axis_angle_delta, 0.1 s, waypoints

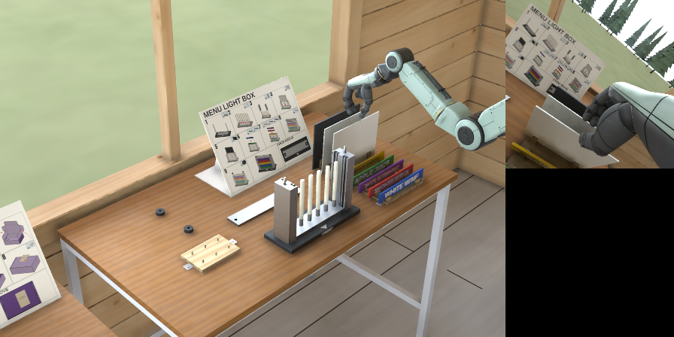R 228 -718 229, 2 -6 -100, 27 -96 6, 23, tips 20 35 148, 31 77 150, 8 77 150, -14 48 80. Base. Camera 1550 1085 1344, -39 -76 -52, -89 46 -1

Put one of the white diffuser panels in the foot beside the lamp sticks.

position: -0.3 -0.2 -1.3; rotation: -0.53 0.71 -0.46 0.8; gripper: 2.3; thumb: 0.0 -0.1 0.0; index: 0.0 -0.1 0.0; middle: 0.0 0.0 0.0; ring: 0.0 0.0 0.0
base: 0.0 0.0 -0.1
